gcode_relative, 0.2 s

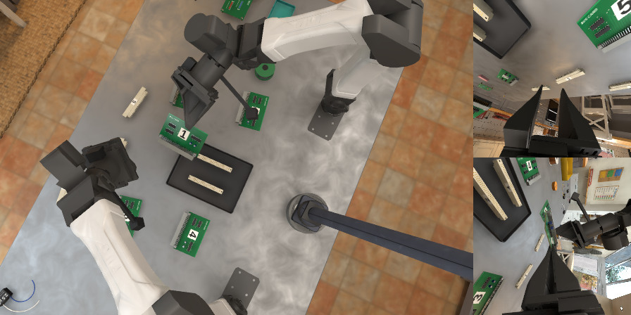R 339 -41 152, 27 88 -39, -4 41 91, 1. L 434 114 93, 28 -44 -85, 72 69 -12, 34. Camera 164 73 866, 7 -14 -99, -88 -47 0

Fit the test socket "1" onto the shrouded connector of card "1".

T1 G91 G1 X0.0 Y0.0 Z0.0 A0.0 B0.0 C0.0 S0.0
T2 G91 G1 X30.0 Y23.6 Z-23.1 A4.8 B-2.3 C-13.8 S36.5
